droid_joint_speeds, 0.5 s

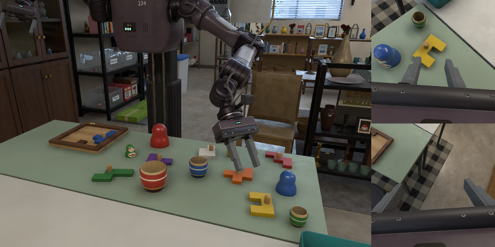R joints 75 141 -62 121 -56 40 -125, 302 -510 391, 64 22 -73, 54 -81 23, 110. L joints 21 60 -26 77 -34 -47 -78, 584 575 90, 48 48 -74, 71 -71 0, 42. Torso joints 770. Base. Camera 1236 663 446, -87 -34 -36, -37 93 0

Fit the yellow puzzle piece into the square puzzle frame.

[0.00, 0.00, 0.00, 0.00, 0.00, 0.00, 0.00, 0.00, 0.21, -0.16, -0.11, -0.41, 0.22, -0.07, -0.09, 0.61, 0.000, 0.000, 0.000, 0.000]
